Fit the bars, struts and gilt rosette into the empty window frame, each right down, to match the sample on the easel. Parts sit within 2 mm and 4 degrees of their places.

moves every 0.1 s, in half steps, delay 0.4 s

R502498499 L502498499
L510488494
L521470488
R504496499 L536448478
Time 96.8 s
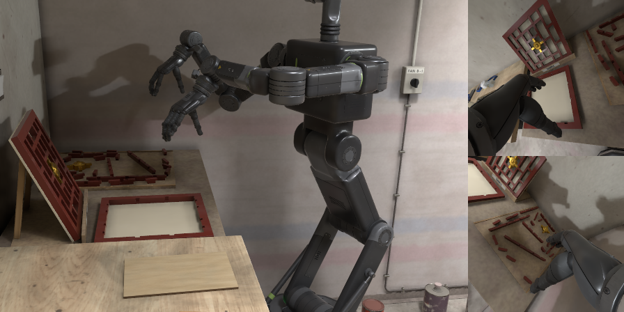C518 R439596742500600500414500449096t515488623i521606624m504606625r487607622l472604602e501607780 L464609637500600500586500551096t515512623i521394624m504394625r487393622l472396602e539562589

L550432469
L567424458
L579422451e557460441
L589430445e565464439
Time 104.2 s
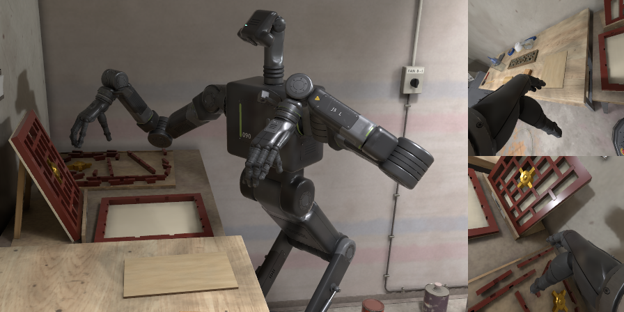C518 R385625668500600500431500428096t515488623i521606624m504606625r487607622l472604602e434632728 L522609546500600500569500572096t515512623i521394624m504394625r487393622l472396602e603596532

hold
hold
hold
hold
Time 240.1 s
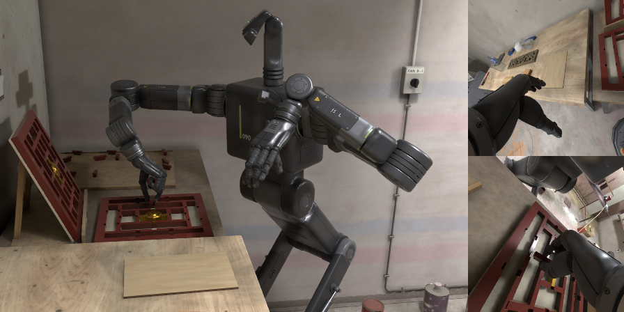C518 R441655615491598484599511509000t515536624i516558625m507545563r490543556l478542551e409591690 L522609546500600500569500572096t515512623i521394624m504394625r487393622l472396602e602597532

R502514498516500503500
R502514498518502503500
R502510500516502501500
R502506502
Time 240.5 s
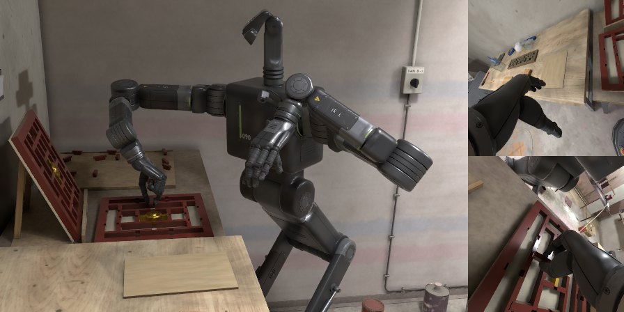C518 R441657616490598486599511509000t515536624i516558625m507545563r490543556l478542551e409590690 L522609546500600500569500572096t515512623i521394624m504394625r487393622l472396602e602597532

R506502502504498500500
R506500504504494496500
R506500502504492490500
R496502500505496482500
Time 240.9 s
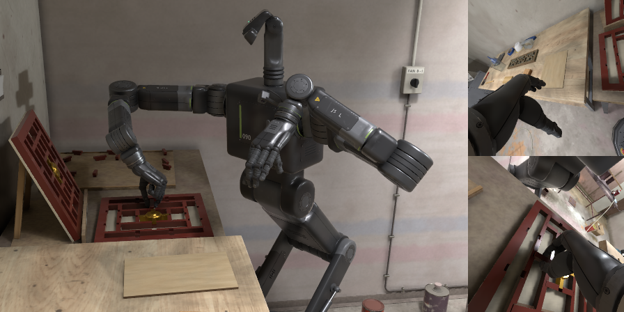C518 R441659615489599497599511510000t515536624i516558625m507545563r490543556l478542551e408590684 L522610546500600500569500572096t515512623i521394624m504394625r487393622l472396602e602597532

R490502500505502478500t504511497
R490502500503504480500
R492502500502504486500
R498504502500498490500
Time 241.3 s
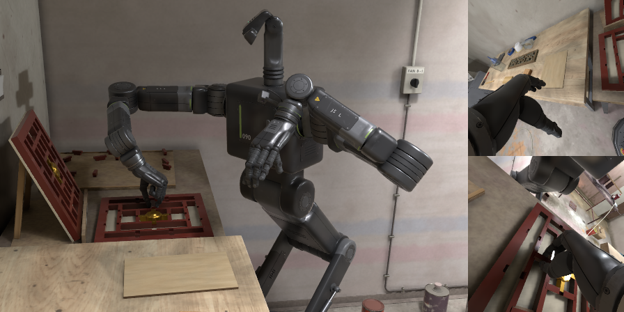C518 R442660615493600499599507514001t515536624i516558625m507545563r490543556l478542551e408591682 L522609546500600500569500572096t515512623i521394624m504394625r487393622l472396602e602597532

R502506502498494494500
R502506502
R502506502
hold
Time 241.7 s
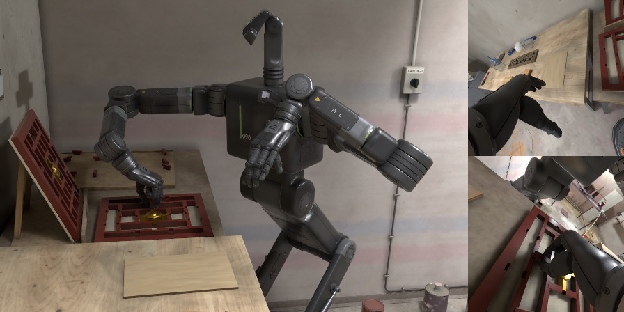C518 R441660615506600501599494512000t516537624i516559625m507545563r490543556l478542551e408595682 L522609546500600500569500572096t515512623i521394624m504394625r487393622l472396602e602597532

hold
hold
Rt501505498i501494498
R500498502t499500500i500500501
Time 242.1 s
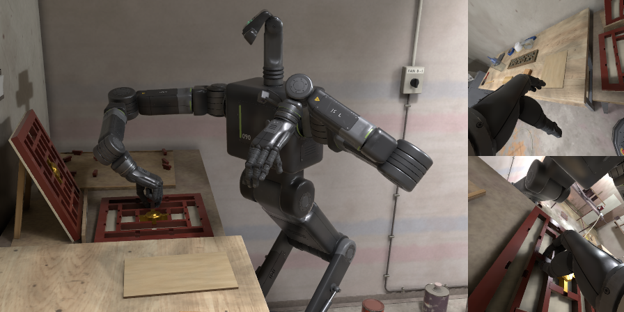C518 R442661615508600500599493514000t516537624i516559625m507545563r490543556l478542551e409596681 L522609546500600500569500572096t515512623i521394624m504394625r487393622l472396602e602597532

Rt500499500i500501500
Rt501499500i500502500
R500496500t501498500i500502499
R500492502t500497500i499503500
R500474504t499492500i499507500m500498503r500498504l501498502e500482502
R501454516500498500500t499492500m500499504l500499503
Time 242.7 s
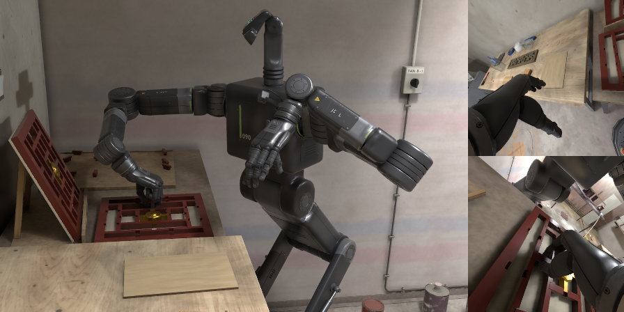C518 R442661615507600500599493514002t515535624i516560626m507545563r490543556l478542551e409596681 L522609546500600500569500572096t515512623i521394624m504394625r487393622l472396602e602597532

R498442550500496500500m500499508r500498507l501498505
R497444592500492502500r500500504l500499504
R494452626500490502500r500500504
R495464644500486502500m499500502r500500502l500500502
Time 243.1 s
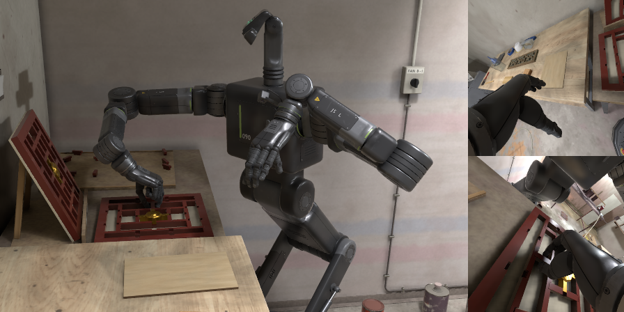C518 R442660615508600500599492514008t516531624i515564625m507545564r490543557l478542551e409595682 L522609546500600500569500572096t515512623i521394624m504394625r487393622l472396602e602597532

R493476654500486502500m499500502r500500502
R495482654500486502500m500500502r500500502l500500502
R495486652502486502500m500500502
R493492652502486504500r500499501
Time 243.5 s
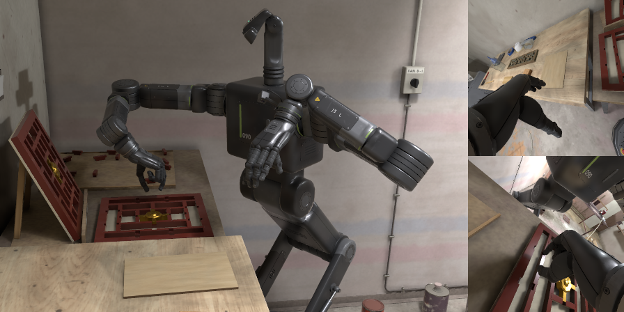C518 R441649630506600500598494519015t515526624i515568625m507543571r490541563l478540557e409590696 L522609546500600500569500572096t515512623i521394624m504394625r487393622l472396602e602597532

R493496656502486504500
R493500654502486502500l501499501e604516622
R495502652502486502500e616518610 Le500498500
R495508652500486502500e623504598 Le504496500
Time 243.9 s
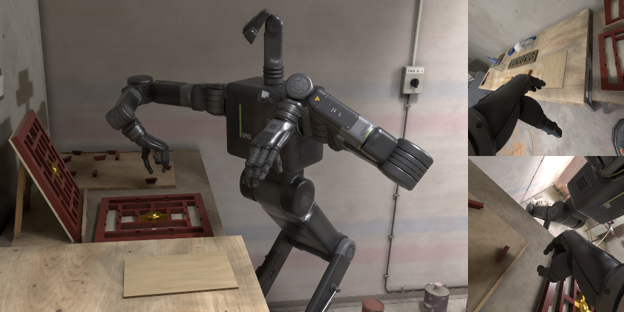C518 R440646659505600500596496528015t515525624i515568625m506543573r490541565l478540559e418591724 L522609546500600500569500572096t515512623i521394624m504394625r487393622l472396602e602597532

R495512652500486502500e625470580
R495520652502486502500e620436564
R493524634504488504500e595420539
R494530610502490504500e569418518
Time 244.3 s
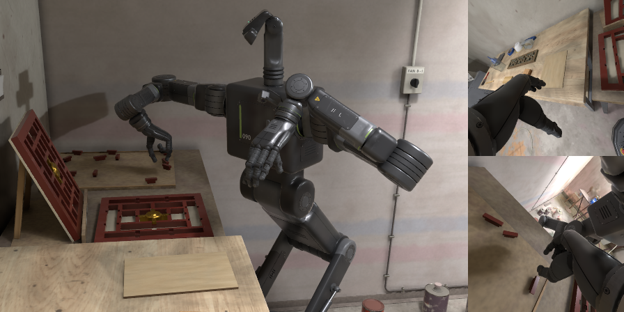C518 R439646689503600500593498536015t515525624i515568625m506543574r490540566l479539560e438593748 L522610546500600500569500572096t515512623i521394624m504394625r487393622l472396602e602597532

R492536570502492502500e526434499
R495536536e500454492
R496524510e490478492
hold
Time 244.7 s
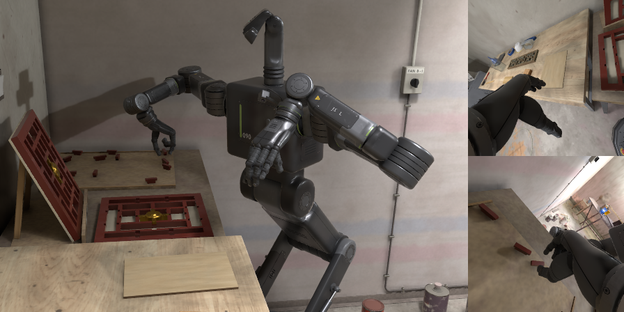C518 R438649718501600499590500544015t515525624i515568625m506543574r490540566l479539560e461584761 L522609546500600500569500572096t515512623i521394624m504394625r487393622l472396602e603596532

hold
R500498498
hold
hold
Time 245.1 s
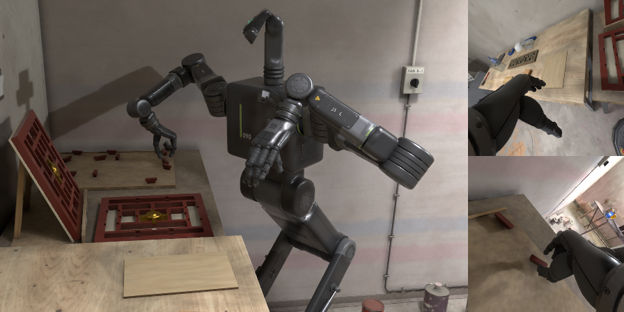C518 R437656727501600499588500547015t515525624i515568625m506543574r490540566l479539560e464575761 L522609546500600500569500572096t515512623i521394624m504394625r487393622l472396602e603596532

hold
R498498496
R498498494
hold
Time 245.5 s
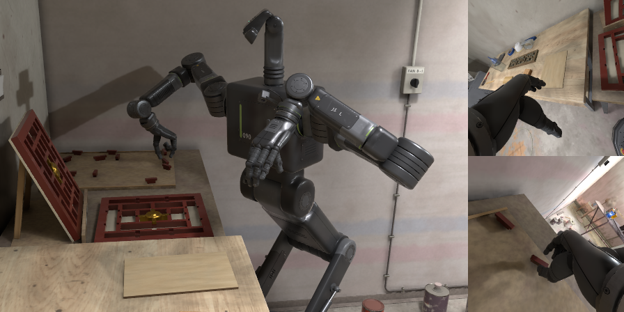C518 R437656728500600499588500547015t515525624i515568625m506543574r490540566l479539560e464575761 L522609546500600500569500572096t515512623i521394624m504394625r487393622l472396602e603596532

hold
hold
R498514498502500500500t500502500i500498500
R496526498502502502500t500504500i500495500
R496526498t500504500
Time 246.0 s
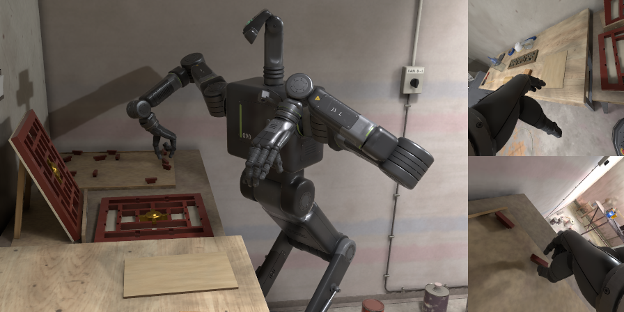C518 R437656727500600499588500547015t515525624i515568625m506543574r490540566l479539560e463575761 L522609546500600500569500572096t515512623i521394624m504394625r487393622l472396602e603596532

R498514498t500504500i500495500
R500506498t500504500i500495500
Ri501495500
Rt500503500i501495500
Rt500503500i501495500
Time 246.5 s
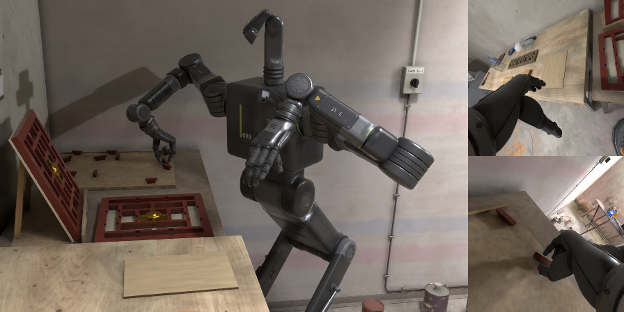C518 R436660727500600500589500546010t515529624i515565625m506543574r490540566l479539560e461575760 L522609546500600500569500572096t515512623i521394624m504394625r487393622l472396602e603596532

Rt500504500i500495500
Rt500501500i500498499
Rt500506498i501493497m500500499r500500499l500500499
R500498498t501511496i502489495m500500497r500500497l500500497
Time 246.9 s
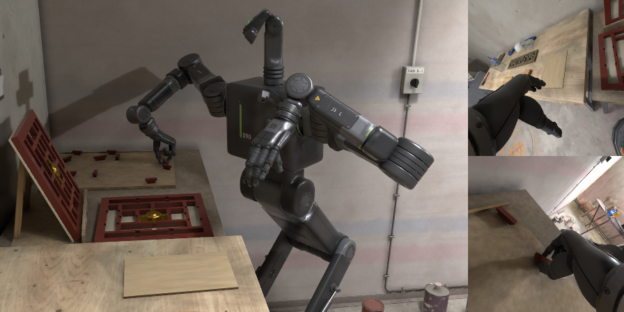C518 R436661727499600500589500546003t515533624i516559626m506543574r490540566l479539560e461576760 L522609546500600500569500572096t515512623i521394624m504394625r487393622l472396602e603596532

R500494498t501513496i502488496l501500497
R500486498m500500497r500500497
R500470498m500500497r500500497l501501497
R500456490m500500497
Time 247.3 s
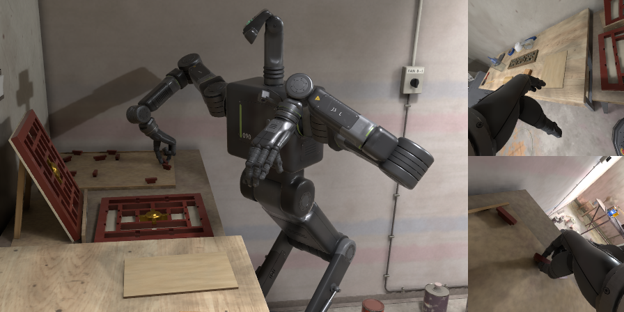C518 R436661727499600500589500546002t515533625i516557625m506543574r490540566l479539560e461575760 L522609546500600500569500572096t515512623i521394624m504394625r487393622l472396602e603596532

R502448456500504500500m500500497r500500497l500500498
R505448418498506500500m500500497r500500497l500500498
R510458384496508500500e443534482
R511468366496510500500m500500497r500501498l500501498
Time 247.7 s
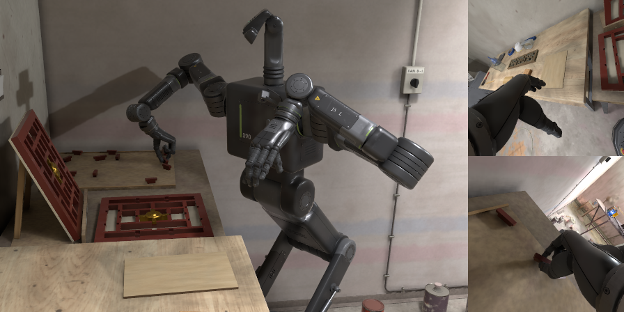C518 R436658727499600500589500546001t515534624i516556625m506543570r490540562l479539556e462575760 L522609546500600500569500572096t515512623i521394624m504394625r487393622l472396602e603596532

R511478358496510500500
R511482354494510498500
R511488356494510500500m500501498r499501499l500501499
R513490353494512500500
